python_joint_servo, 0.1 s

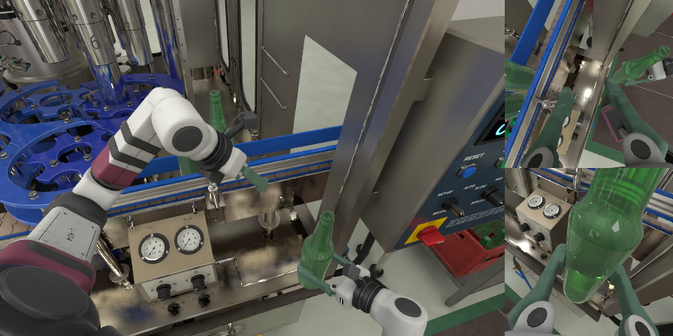R joints 19 -6 48 -101 58 -108, 475 60 980, 31 90 -29, 95 -32 0, 67. L joints 28 50 115 -118 95 22, 465 235 1197, 51 -24 -82, -23 -96 14, 52. Torso joints 933. Head 29 43. Camera 125 40 1591, 64 35 -68, 48 -88 0
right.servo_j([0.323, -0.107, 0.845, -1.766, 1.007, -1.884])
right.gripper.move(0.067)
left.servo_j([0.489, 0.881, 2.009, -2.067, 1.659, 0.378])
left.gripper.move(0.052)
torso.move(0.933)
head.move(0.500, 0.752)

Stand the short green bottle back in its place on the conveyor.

right.servo_j([0.317, -0.106, 0.857, -1.769, 1.011, -1.878])
right.gripper.move(0.058)
left.servo_j([0.451, 0.761, 2.117, -2.146, 1.628, 0.304])
head.move(0.501, 0.751)
